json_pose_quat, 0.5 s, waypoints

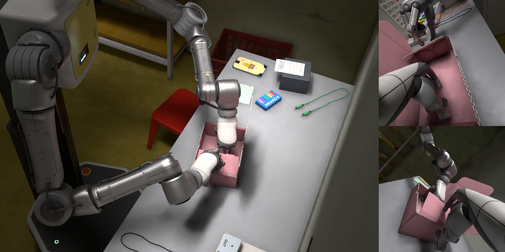R 565 -160 927, 33 41 -85, 27 82 51, 31, tips 14 17 124, 16 83 124, 6 47 80, -11 43 71. L 570 -15 856, -6 15 -99, -27 95 16, 15, tips 16 -27 122, 18 -71 121, 7 -47 80, -11 -44 71. Base. Camera 620 -1074 2152, -10 66 -74, 98 19 3
{"right": {"position": [0.565, -0.160, 0.927], "rotation": [0.131, 0.177, 0.945, 0.243], "gripper": 0.031, "thumb": [0.014, 0.017, 0.124], "index": [0.016, 0.083, 0.124], "middle": [0.006, 0.047, 0.080], "ring": [-0.011, 0.043, 0.071]}, "left": {"position": [0.570, -0.015, 0.856], "rotation": [0.021, 0.141, -0.987, -0.080], "gripper": 0.015, "thumb": [0.016, -0.027, 0.122], "index": [0.018, -0.071, 0.121], "middle": [0.007, -0.047, 0.080], "ring": [-0.011, -0.044, 0.071]}, "base": [0.000, 0.000, 0.000]}

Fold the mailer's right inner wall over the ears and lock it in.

{"right": {"position": [0.567, -0.145, 0.905], "rotation": [0.110, 0.149, 0.970, 0.158], "gripper": 0.033, "thumb": [0.014, 0.018, 0.124], "index": [0.016, 0.086, 0.126], "middle": [0.007, 0.047, 0.080], "ring": [-0.011, 0.044, 0.070]}, "left": {"position": [0.568, -0.012, 0.840], "rotation": [0.024, 0.141, -0.985, -0.094], "gripper": 0.028, "thumb": [0.016, -0.028, 0.122], "index": [0.014, -0.096, 0.128]}}
